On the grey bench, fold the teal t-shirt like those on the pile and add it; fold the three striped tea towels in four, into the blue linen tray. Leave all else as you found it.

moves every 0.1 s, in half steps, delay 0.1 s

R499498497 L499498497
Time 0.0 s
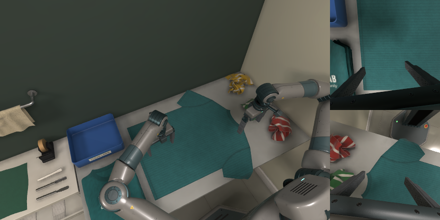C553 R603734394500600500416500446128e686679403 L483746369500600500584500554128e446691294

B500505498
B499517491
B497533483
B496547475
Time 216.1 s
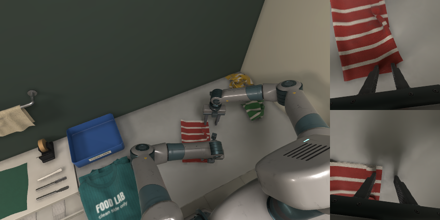C553 R562778429500600500600500495058e632673398 L549780368501597524600500495039e467697333

R509498537 L499502497
R515498534
R522496533 L499504497
R527496528
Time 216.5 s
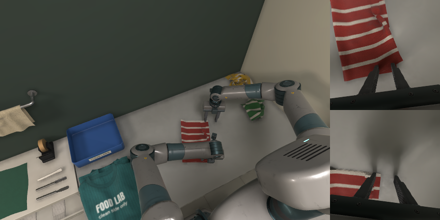C553 R564778435500600500600500495058e631673399 L549780368501597524600500495039e467697333

R530494525e506492501
R530488521 L499502497
R531482519
R525480512
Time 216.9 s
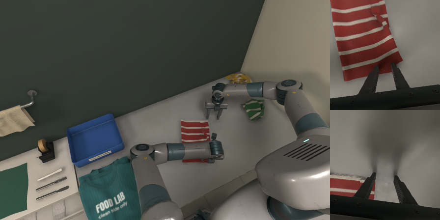C553 R568778440500600500600500495058e632672399 L549780368501597524600501495039e467697333

R519482507 L499504497
R510488502
hold
R503496499 L497502496
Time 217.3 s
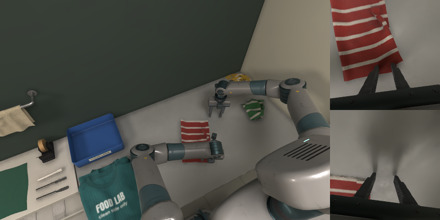C553 R572775442500600500600500495058e635670399 L549780368501597524600501495039e467697333

hold
L499504497
hold
R497490496502500496500
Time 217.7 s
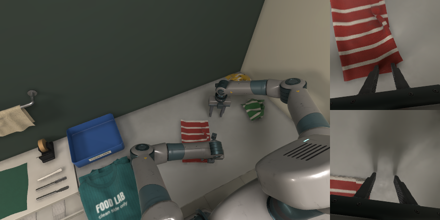C553 R572775442500600500600500495058e635670399 L549780368501597524600500494039e467697333

R493478492500498491500
R485462489500498482500 L499502497
R477448483499496473500
R469440477498496466500
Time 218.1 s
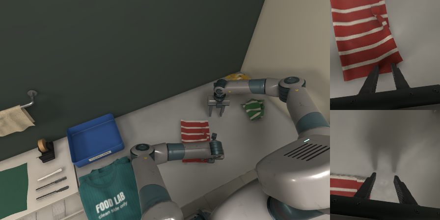C553 R571772441506600500600494496058e633668399 L549780368501597524600501495039e467697333

R463442470498494462500 L497504496
R459452465500494462500
R454466461501494465500
R450482450499496473500 L499502497
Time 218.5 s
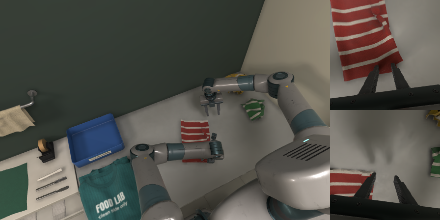C553 R565763437525597500597475499058e621664403 L549780368501597524600500494039e467697333

R448492436
R448502423 L499504497
R452506414
R456516411
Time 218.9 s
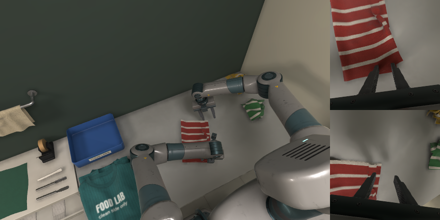C553 R557762427534594500594466500058e609664403 L549780368501597524600500494039e467697333

R456526415
R461536427
R471540444500500500500
R481534465
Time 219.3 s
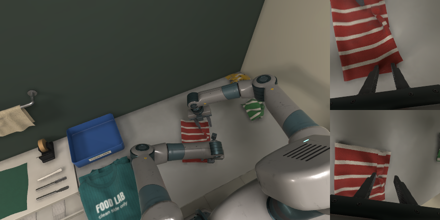C553 R550767414534594500594466500058e605667402 L549780368501597524600500495039e467697333

hold
hold
hold
hold
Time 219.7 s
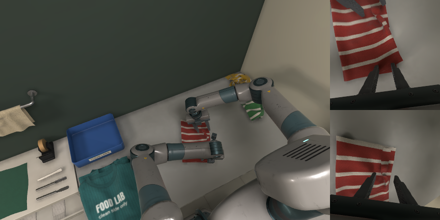C553 R549771411534594500594466500058e602671401 L549780368501597524600500495039e467697333

R500506500
R499514502
R502526505e486512496
R506532507
R520526505
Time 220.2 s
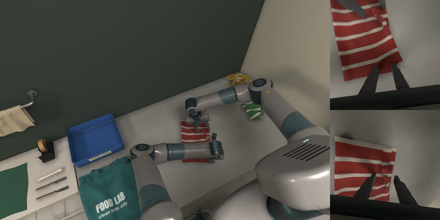C553 R549773412534594500594466500058e602672401 L549780368501597524600500495039e467697333

R532516502
R544504501
R546500501
R547496502
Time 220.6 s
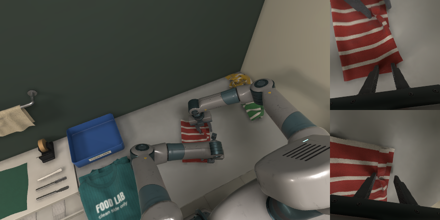C553 R554776413534594500594466500058e604673401 L549780368501597524600500495039e467697333

R547494502
R546492501
R546492501
R546492501
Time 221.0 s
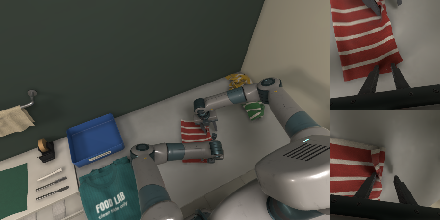C553 R561776414534594500594466500058e612671401 L549780368501597524600500495039e467697333

R547494500
R539494501
R531492499
R523480502
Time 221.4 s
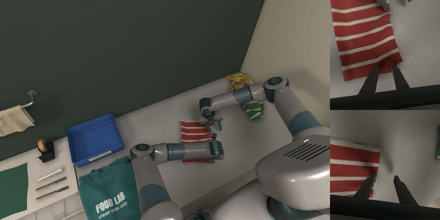C553 R569775414534594500594466500058e619670401 L549780368501597524600501495039e467697333

R515464505
R498444510
R476434518
R448442526
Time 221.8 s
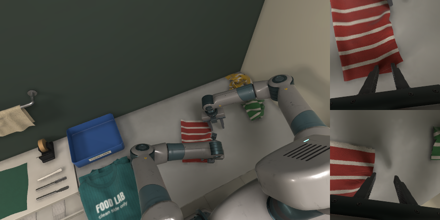C553 R571769416534594500594466500058e622667402 L549780368501597524600501495039e467697333

R426460531
R411486535
R408508532e394512499
R419520526
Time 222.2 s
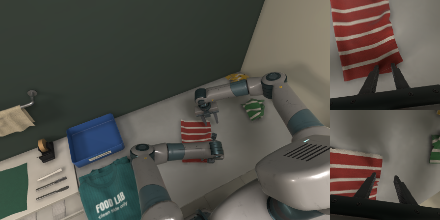C553 R559764421534594500594466500058e614665403 L549780368501597524600500495039e467697333

R439526518
R463518509
R483510503 L499502497
hold
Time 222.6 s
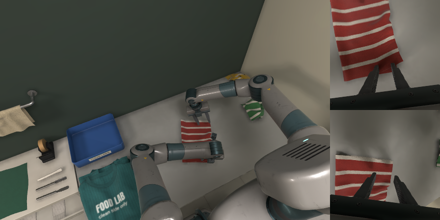C553 R550767424534594500594466500058e601667402 L549780368501597524600500495039e467697333

L499504497
hold
hold
R503490495498496504500 L497494496501500498503
R506480492496490509497 L497484496501500498505
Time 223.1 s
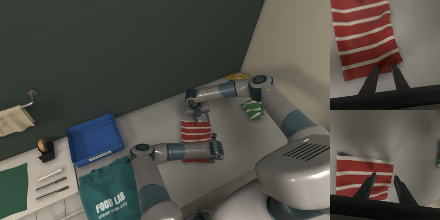C553 R549768424534594500594466500058e600667402 L549780368501597524600500495039e467697333

R510468487494480517500 L495470496
R513458482492474521500 L495456496501498498500
R515460478492468523500 L494452495498490495500
R515466478492466521500 L488452497494480493500
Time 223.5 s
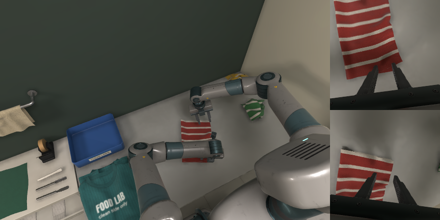C553 R551763423526597500596474511055e608664403 L548775368502597525600499495044e466696334

R513474482494464517500 L482456500492470489500
R513480486497464516500 L474458503491464487503
R512482488498464514497 L467460509492460485500
R512482488498464514500 L461462513490460484500
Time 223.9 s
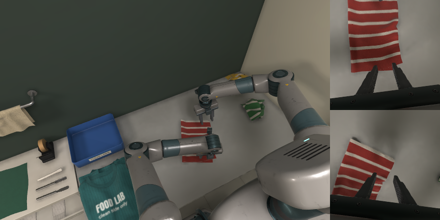C553 R553759420515599502594485531055e619661403 L545769368504598521599494511047e462694333

R511482485496464514500 L457462517490460484500
R511484485496464514500 L451464519490460484500e454500476
R510486487499464513500 L450466523490458484500
R510488487499466513500 L448470526490458484503
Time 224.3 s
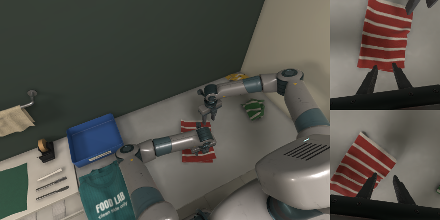C553 R555757418507600502587493549052e628660402 L538763371508598517593486533047e455693330

R509490486498466514500 L449474529492458485500
R509490486498466514497 L449476529492458485500
R508492484498464514497 L453480529492460485500
R507494481499464513500 L457484531490460484500
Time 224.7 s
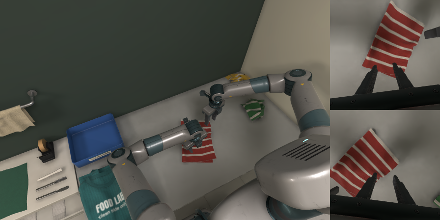C553 R557755417499600502576499565049e635659401 L530759376513598514581481555050e448693326

R506496478499464511500e530494492 L461488531489460486500
R504498478501462512500 L464492530487458490500
R505498476502462510500 L466492530486458491500
R505498476505462509500 L469494529486458493500
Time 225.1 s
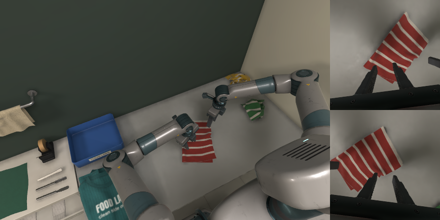C553 R558755414492600501561504579049e641658399 L524757381518598511565480573050e444693323

R506498474505462509500 L470494530485458495500
R506498472505462509500 L470494530485458495500
R507498470505462509500 L470494532486458496500
R505498469506462507500 L470494532486458496500
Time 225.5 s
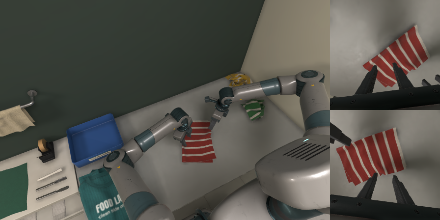C553 R559755410487599501542504591049e646658398 L519756386519598506545486588050e445693324

R504498469507462508500 L470496535486458496500
R503498466507462508500 L472496536485458495500
R503498466507462510500 L472498536486458493500
R503498466505462509500e519494493 L474498536486458493500
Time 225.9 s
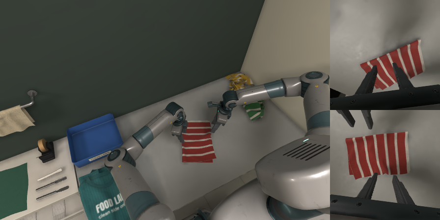C553 R560755405482598502522502598049e650658396 L515756392520598503523493597050e446692325

R501498470504468506500 L478498532489464495500
R498496475504474506500 L485498524490472498500
R500498482 L491496514
L495498506498492499500
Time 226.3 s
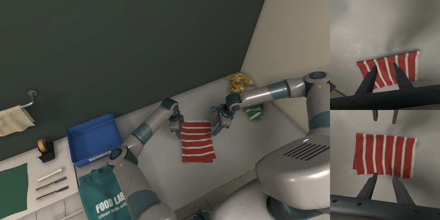C553 R560755401478598501504500600049e653658395 L512756398523597500504499600050e448692327

R501498494
hold
hold
L499498497500500500500
R496504498 L502504496
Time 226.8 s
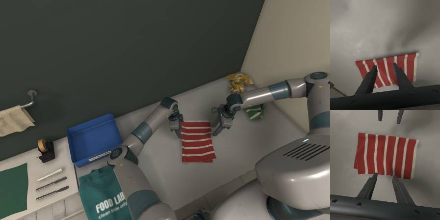C553 R560755400477597500502500600049e654658394 L511756398523597500502500600050e448691327

R493518497500498500500 L505516498
R486538496 L512536499501498498500
R482558496501498503500 L517556501
R477572498500498504500 L523570502499498497500
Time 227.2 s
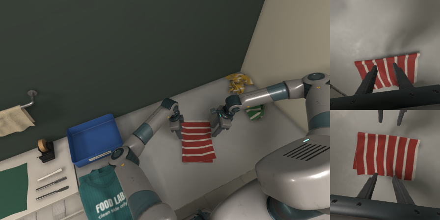C553 R559759400477597500501500600049e653659395 L512759399523597500502500600050e449692327

R475580497 L524578505499498497500
R475576497500498504500 L523574502499498497500e543538498
R479564497 L519560502502498496500
R484544497501498503500 L513542500
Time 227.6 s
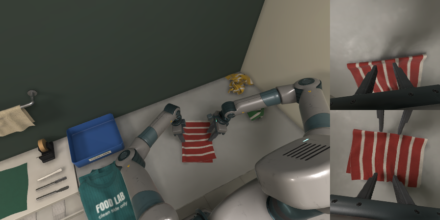C553 R555771400475597499500501600049e648667395 L516771400525597499500501600050e455698327

R491524496
hold
hold
hold
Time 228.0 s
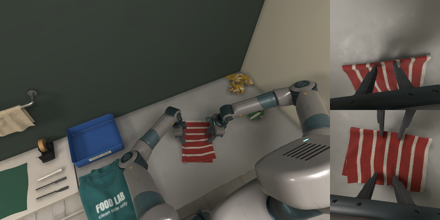C553 R554776400474597499500500600049e646670395 L517776400526597500500500600050e457701326

hold
R501502498 L499504497
R502510496 L497512496
R502516496 L497520496
R499520497 L501522498
R496518498 L503520499
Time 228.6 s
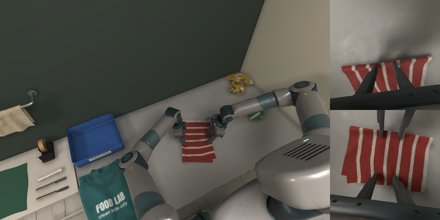C553 R554777400474597499500500600049e646671395 L517777400526597500500500600050e458702326

R496512498 L504514497
R496508498 L502510496
R497506496 L502508496
R497506496
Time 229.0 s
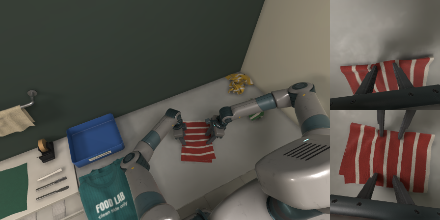C553 R554780400474597499500501600049e645673395 L518780400526597500500500600050e459702326

L500506496
hold
L499504497
R499504497500500500490 L499506497500498500490
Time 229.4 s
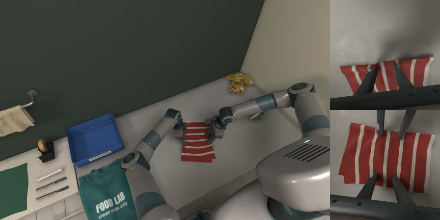C553 R554780400474597500500500600049e645673395 L518780400526597500500500600050e460702326

R499504497500500500490
hold
L499504497
R499504497500500500490 L499504497500500500490
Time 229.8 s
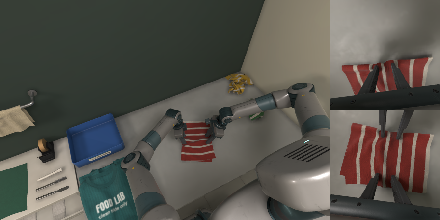C553 R553780400474597500500500600039e645673395 L518780400526597500500500600040e460702326

R499506497500500500490
hold
hold
R500504496500500500490 L499506497500500500490
R500504496501500498490 L499506497500500500490
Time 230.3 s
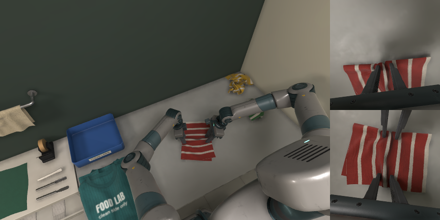C553 R553780400474597500500500600029e645673395 L518780400525597500500500600031e460702326

R499504497501500498490
hold
R499506497500500500500 L497504496
hold
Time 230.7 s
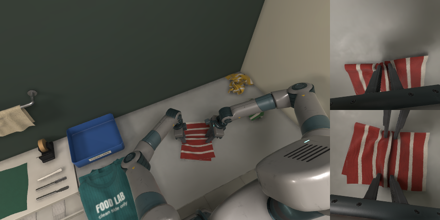C553 R553780400475597500500500600029e644673395 L518780400525597500500500600021e460702326

R501504498
R502504496500500500503 L499506497
R502504496500500500490 L499506497500500500490
R502506496500500500490 L499506497500500500490
